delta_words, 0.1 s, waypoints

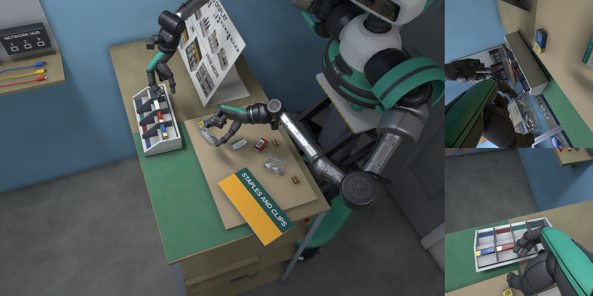R -160 877 834, 32 82 -46, -83 48 28, 35, tips 15 22 124, 24 72 125, 6 72 125, -10 40 66, -22 39 60. L -8 931 697, -71 44 -55, 58 -7 -81, 42, tips 15 -8 124, 15 -86 125, 7 -45 63, -10 -42 56, -22 -41 51. Base. Camera 1926, 2 82 57, 100 -3 0

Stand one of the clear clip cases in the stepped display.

R right 22 up 25 near 13 tipnear 4 cw 19 tipright 15 close 1t500500500r500501499l500500500 L left 16 up 24 away 13 tipnear 20 cw 3 tipleft 13 close 14t501487499i501513499m500500500r500501501l501501501 B500500500
